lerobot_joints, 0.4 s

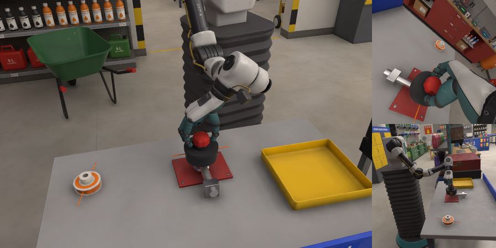R joints 29 1 77 -37 -109 90, 482 -346 114, 1 0 -100, -21 -98 -1, 53, tips 15 13 125, 24 81 125, 6 81 126, -10 40 66, -22 39 60. Torso joints 453. Base. Camera 1110 -629 638, -77 29 -56, 38 93 -3
{"j1.pos": 29.1, "j2.pos": 1.4, "j3.pos": 76.7, "j4.pos": -37.2, "j5.pos": -109.2, "j6.pos": 89.8, "grip.pos": 55, "thumb_x.pos": 15.2, "thumb_y.pos": 13.0, "thumb_z.pos": 124.7, "index_x.pos": 24.0, "index_y.pos": 80.8, "index_z.pos": 125.4, "middle_x.pos": 5.8, "middle_y.pos": 80.9, "middle_z.pos": 125.5, "ring_x.pos": -10.0, "ring_y.pos": 40.5, "ring_z.pos": 66.3, "little_x.pos": -21.6, "little_y.pos": 38.7, "little_z.pos": 59.9, "t1.pos": 452.7, "forward.pos": 0.0, "left.pos": 0.0, "turn_left.pos": 0.0}

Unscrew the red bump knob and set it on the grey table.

{"j1.pos": 32.1, "j2.pos": 1.4, "j3.pos": 72.1, "j4.pos": -36.8, "j5.pos": -113.2, "j6.pos": 97.3, "grip.pos": 55, "thumb_x.pos": 14.9, "thumb_y.pos": 12.9, "thumb_z.pos": 124.9, "index_x.pos": 24.1, "index_y.pos": 81.4, "index_z.pos": 125.4, "middle_x.pos": 5.4, "middle_y.pos": 81.4, "middle_z.pos": 125.5, "ring_x.pos": -10.0, "ring_y.pos": 40.5, "ring_z.pos": 66.4, "little_x.pos": -21.4, "little_y.pos": 38.7, "little_z.pos": 59.9, "t1.pos": 452.7, "forward.pos": 0.0, "left.pos": 0.0, "turn_left.pos": 0.0}
